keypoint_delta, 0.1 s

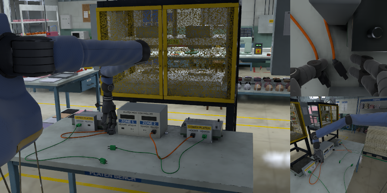R -244 670 1879, -3 100 1, 36 0 93, 45, tips 0 -35 177, 15 33 178, -15 33 179. Base. Camera 700, -1 24 97, 100 3 0

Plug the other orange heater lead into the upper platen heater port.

R498506487500500500500499500t500500500i500500500m500500500 B500500500
